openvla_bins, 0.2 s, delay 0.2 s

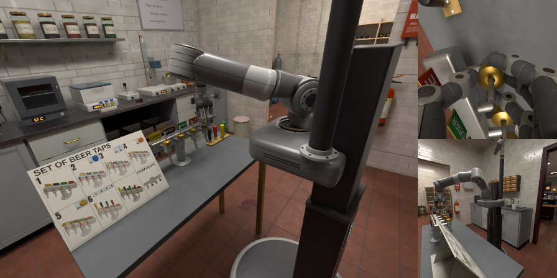R -29 -92 1118, 6 90 42, 53 33 -78, 34, tips 0 -24 175, 30 9 173, 0 33 179, -30 10 173. Base. Camera 1392, -6 -91 -42

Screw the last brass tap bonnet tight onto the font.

129 128 128 130 154 140 32 128 128 128 128 128 128 128 128 128 128 128 128 128 128 128
